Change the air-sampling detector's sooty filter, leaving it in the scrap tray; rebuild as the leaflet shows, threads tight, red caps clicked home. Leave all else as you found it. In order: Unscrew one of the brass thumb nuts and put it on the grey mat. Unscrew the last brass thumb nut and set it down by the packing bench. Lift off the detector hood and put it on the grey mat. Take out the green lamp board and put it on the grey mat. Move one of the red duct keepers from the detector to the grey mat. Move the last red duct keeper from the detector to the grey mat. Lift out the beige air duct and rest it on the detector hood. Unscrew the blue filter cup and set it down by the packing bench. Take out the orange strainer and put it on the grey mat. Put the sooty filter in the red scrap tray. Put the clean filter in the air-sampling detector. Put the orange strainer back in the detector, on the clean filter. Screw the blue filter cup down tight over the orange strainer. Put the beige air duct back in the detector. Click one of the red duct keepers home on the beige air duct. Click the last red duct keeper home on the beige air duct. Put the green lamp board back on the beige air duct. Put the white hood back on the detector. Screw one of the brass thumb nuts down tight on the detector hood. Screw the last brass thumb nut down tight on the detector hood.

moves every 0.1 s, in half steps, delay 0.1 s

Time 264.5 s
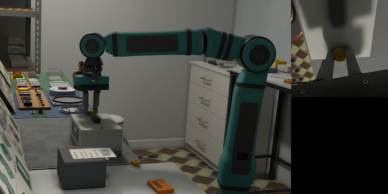C510 R459584623500600500404500473024

R502498500500646500500
R502498500500646500500
R502498501500646500500
R503498501500646500500
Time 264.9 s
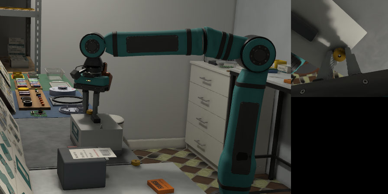C510 R459584623500600500415500553024

R503498500500640500500
R502498501500600500500
R502498501500556500500
hold
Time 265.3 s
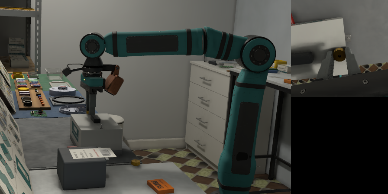C510 R458585623500600500473500596024

hold
hold
hold
R502498500500454500510
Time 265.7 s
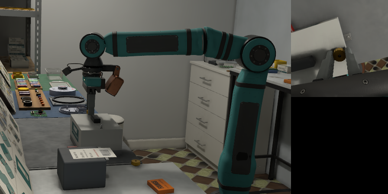C510 R458585623500600500475500597024

R502498500500406500509
R502496501500370500500
R503496499500358500500
R503498500500354500500
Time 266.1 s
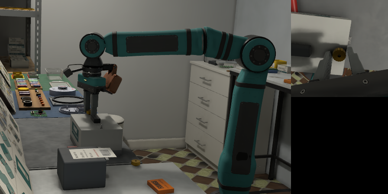C510 R458584623500600500425500566033

R503498500500354500500
R503498501500354500500
R502498499500354500500
R502498500500354500500
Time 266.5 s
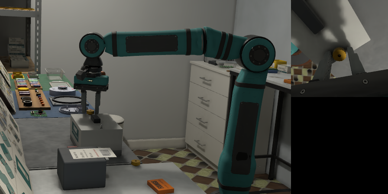C510 R459584623501600500401501489033

R502498500500352500500
R502498501499354502500
R503498499499354502500
R503498500499354501500
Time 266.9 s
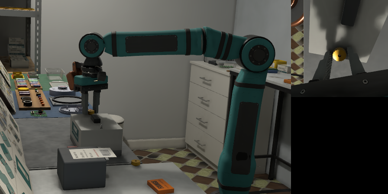C510 R459585623501600500442500419033

R502498499500354500500
R502498499500354500500
R502498500500354500500
R502496502500354500500
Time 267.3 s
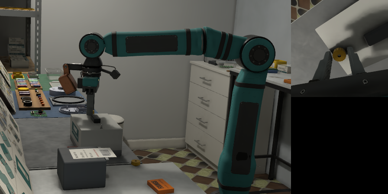C510 R459585623501600500521500402033

R502496500500352500500
R502498501500354500500
R502498501499354502500
R501498501499354501500
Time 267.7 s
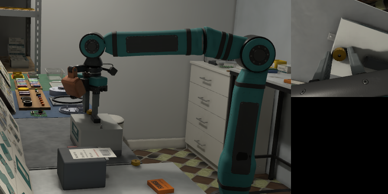C510 R459584623500600501587500450033

R503498501499354498500
R502498499499354498500
R502498500500354498500
R502498500500354500500
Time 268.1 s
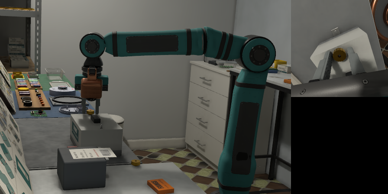C510 R458584623500600500595500531033

R503498499500352500500
R503498499500352500500
R501498499500360500500
R500498500500400500500
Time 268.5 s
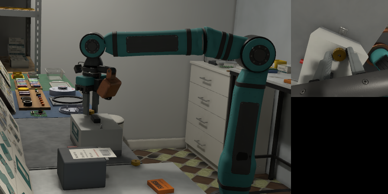C510 R459584623500600500541500591033

hold
hold
hold
hold
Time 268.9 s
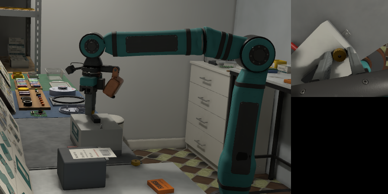C510 R458584623500600500518500598033

hold
R504498499500546500487
R504498499500592500500
R504498499500630500500
R503498501500642500500
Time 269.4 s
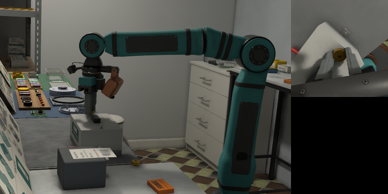C510 R458584623500600500546500589026

R503498501500646500493
R503498500500648500504
R503498499500648500500
R503498499500646500500
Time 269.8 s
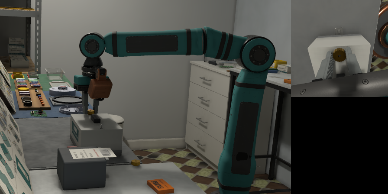C510 R459585623500600500596500526026

R502498498500646500500
R502498498500646500500
R502498499500646500500
R502498499500646500500
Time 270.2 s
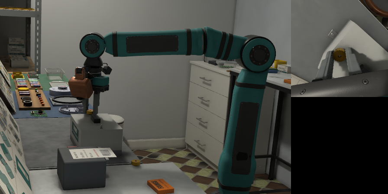C510 R459585623500600500584500446026

R502498499500646500500
R500498500500648500500
R500498500500648500500
R500498500500646500500
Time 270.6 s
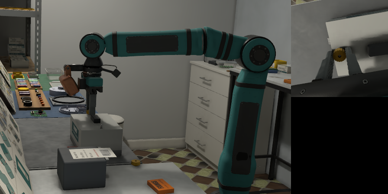C510 R459585623500600500517500401026

R500498500500646500500
R500498500500646500500
R500498500501646502500
R501498502501646502500
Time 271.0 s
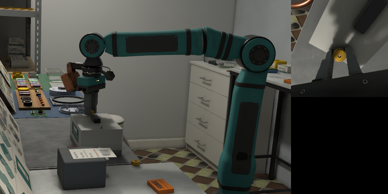C510 R459585623501600499438500421026

R501498501501646501500
R502498501500648500500
R501498503500648500500
R502498502500646500500
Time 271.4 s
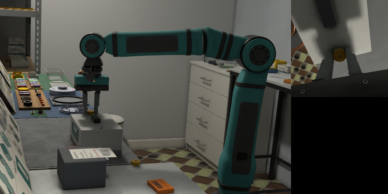C510 R459585623500600500400500493026

R502498502500646500500
R502498501500646500500
R503498501500646500500
R503498500500638500500
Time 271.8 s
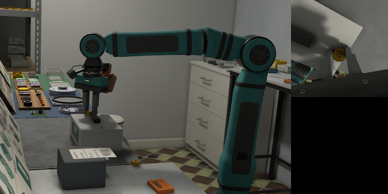C510 R458585623500600500428500570026

R502498501500600500500
R504498502500556500500
hold
hold
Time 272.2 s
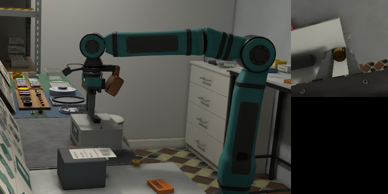C510 R458585623500600500474500597026

hold
hold
R502498500
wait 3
R504498501500456498510
R504498501500414498507
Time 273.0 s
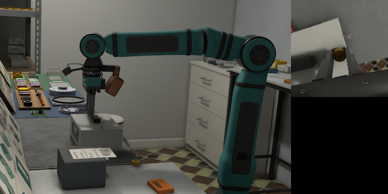C510 R458585623500600500475500597026

R504498501500380500500
R502498501500368500500
R503496500500366500500
R501496499500366500500
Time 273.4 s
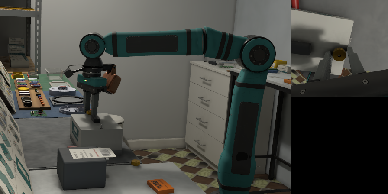C510 R459585623500600500421500562033

R502498499500366500500
R502498499500364500500
R502498500500364500500
R502498500500364502500
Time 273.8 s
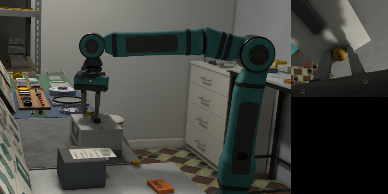C510 R459585623501600500401501490033

R502498500500366502500
R502498501499366502500
R502498501500366500500
R503498500500366500500
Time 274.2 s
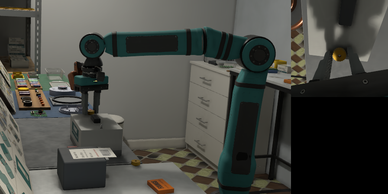C510 R459585623500600500436500423033

R503498501500366500500
R502498499500366500500
R502498500500364500500
R502498500500364500500
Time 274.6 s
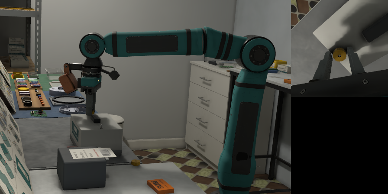C510 R459585623500600500507500400033

R502498500498364500500
R502496501498372499500
R502498501500408500500
R503498500500450500500
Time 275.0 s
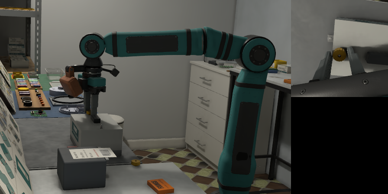C510 R459585623500600500573500432033

R503498500
hold
hold
hold
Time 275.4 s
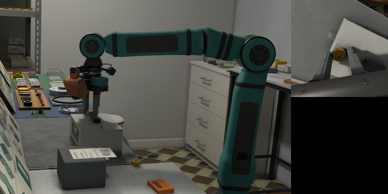C510 R459585623500600500582500443033

R502498499500546500485
R502498499500592500500
R502498499500630500500
R501498499500642500500
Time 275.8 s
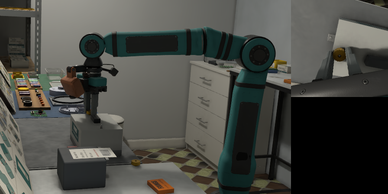C510 R459585623501600500554500416025

R502498501500644500500
R502498501502644501490
R502498500502644500500
R502498500502646500500
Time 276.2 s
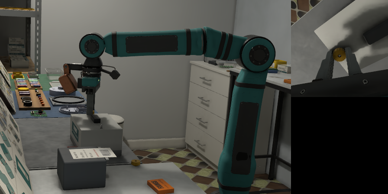C510 R459585623501600500475500403025

R502498500502646501500
R503498501503646501500
R501498502501644502500
R502498501500644500500
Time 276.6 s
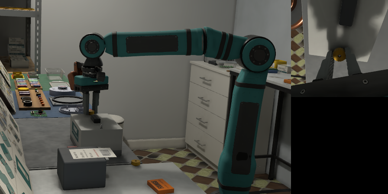C510 R459585623500600500412500453024

R502498501500646500500
R502498501500646500500
R502498500500648500500
R502498500500640500500
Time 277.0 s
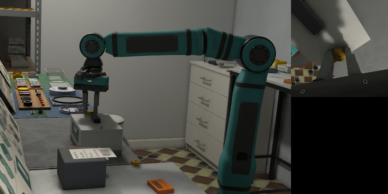C510 R459585623500600500405500531025

R502498499500604500500
R502498499500558500490
R503498500500524500490
R503498500500508500490
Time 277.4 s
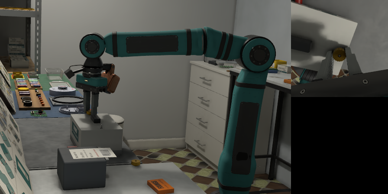C510 R459585623500600500428500569026

hold
hold
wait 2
R503498500500534500500
R503498500500562500500
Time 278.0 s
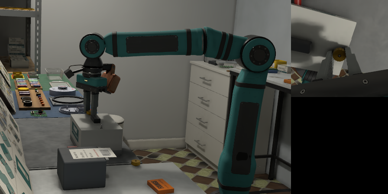C510 R459585623500600500429500571026

R503498500500562500500
hold
hold
hold
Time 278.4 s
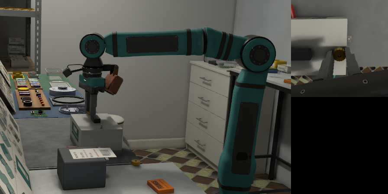C510 R459585623500600500451500587024

hold
R502498501500506500512
hold
hold
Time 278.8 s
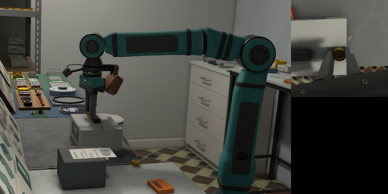C510 R459585623500600500453500588036

hold
hold
hold
R503478499
R504460497500496500500
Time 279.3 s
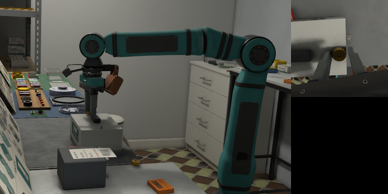C510 R459585623500600500454500589036

R511448488500480500500
R521452473500460500500
R535466453500432500500
R547480438500408500500
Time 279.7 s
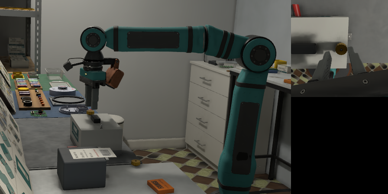C510 R460578621500600500443500582036

R555492424498390499500
R560498418499380499500
R561498416497376499500
R563498416498374501500
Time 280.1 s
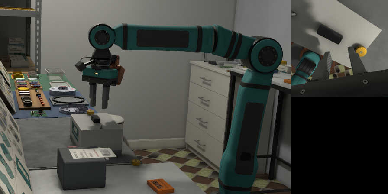C510 R469576608501600500406500533036

R563498416498374500500
R564498415500374500500
R564500414500374500500
R563498414498374499500
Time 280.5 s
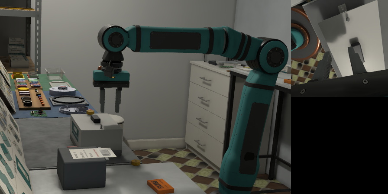C510 R479576594500600501407501463036

R563496415498374499500
R563498417498374499500
R563504415499374499500
R562514419497376499500
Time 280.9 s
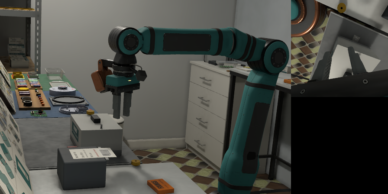C510 R489576580500600501455501411036

R556542424497388499500
R548568435498404500500
R535586455498434500500
R521588474498462500500
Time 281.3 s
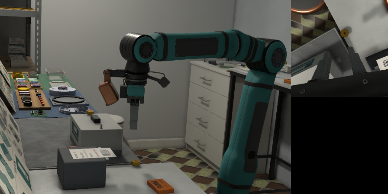C510 R498584568500600501516501401036

R510574490498484500500
R505556497
R502536501
R502522501
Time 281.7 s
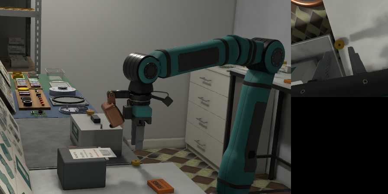C510 R499596566500600500527500404036

R502512501500500500500
hold
hold
hold
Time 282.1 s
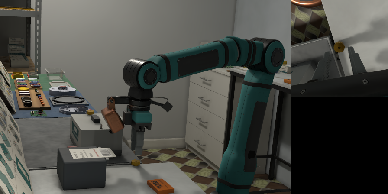C510 R499598566500600500527500404036

R501510502
R501522502
R501534502
R500536500
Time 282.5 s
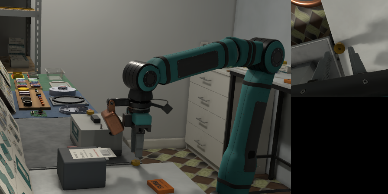C510 R499601566500600500527500404036

R502534501
R502526501
R502518501
R502512501
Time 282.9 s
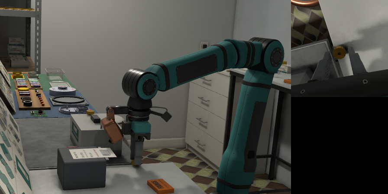C510 R499606566500600500527500404036

hold
R502502501
hold
R501498502500500500464
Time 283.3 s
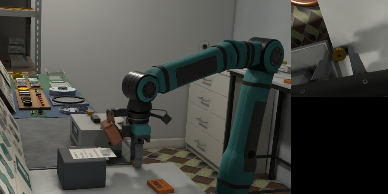C510 R499607566500600500527500404036

hold
hold
R502498501
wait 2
R502480501
R502456501
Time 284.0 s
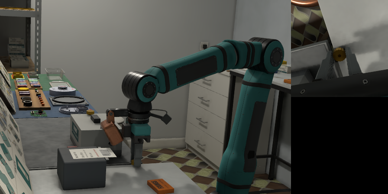C510 R499607566500600500527500404026

R502420501
R502392501
R499370502500494500500
R495364505500484500500
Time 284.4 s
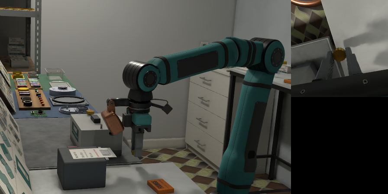C510 R499594566500600500527500404026

R486374511500454500500
R476394516500422500500
R469428520500396500500
R463460523500384500500
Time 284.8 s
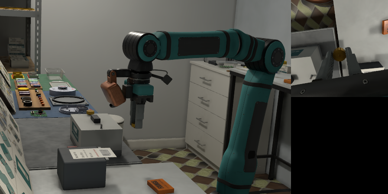C510 R497575568500600500553500415026

R462484524500378500500
R463496524500376500500
R463498524501376502500
R463498525501376502500
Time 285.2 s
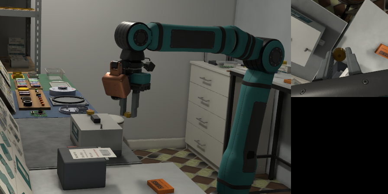C510 R490572571500600500595500469026

R463498525502378501500
R461498524502378500500
R461498523502376500500
R461498524500376500500
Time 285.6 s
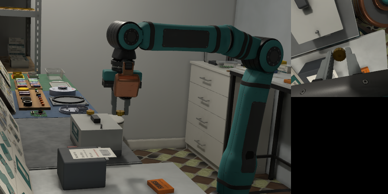C510 R484572575500600500593500537026

R462498526500376500500
R463498525500376500500
R464498525500378500500
R465500523503384501500
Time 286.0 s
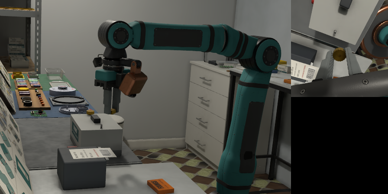C510 R477572579500600499546501589026

R469512519503400501500
R477526516502420502500
R487536511500448500500
R494536508500472500500
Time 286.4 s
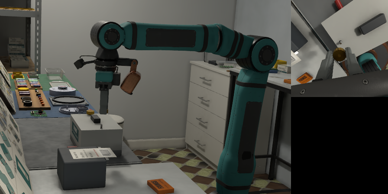C510 R472574582500600500492500600026

R498528504500488500500
R500520500
hold
R502504500
